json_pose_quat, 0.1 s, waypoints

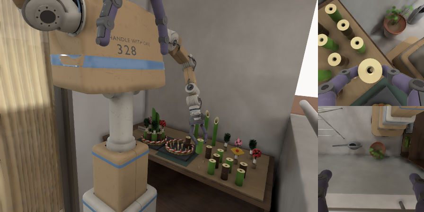R 324 -249 596, 0 0 -100, 0 100 0, 126, tips 0 -74 146, 0 74 147. L 216 380 161, 38 -27 -88, -57 -82 0, 29, tips 0 23 146, 0 -23 146. Base. Camera 533 -480 560, -56 80 -23, 81 59 5
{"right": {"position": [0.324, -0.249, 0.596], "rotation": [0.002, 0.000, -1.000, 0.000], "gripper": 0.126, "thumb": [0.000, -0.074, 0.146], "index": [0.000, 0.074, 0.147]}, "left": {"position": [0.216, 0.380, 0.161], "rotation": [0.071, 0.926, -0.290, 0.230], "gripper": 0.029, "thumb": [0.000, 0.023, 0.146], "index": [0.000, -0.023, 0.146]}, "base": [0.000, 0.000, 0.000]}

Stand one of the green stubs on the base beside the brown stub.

{"right": {"position": [0.324, -0.248, 0.596], "rotation": [0.001, 0.000, -1.000, 0.000]}, "left": {"position": [0.152, 0.436, 0.200], "rotation": [0.074, 0.926, -0.290, 0.232], "gripper": 0.015, "thumb": [0.000, 0.014, 0.143], "index": [0.000, -0.010, 0.143]}}
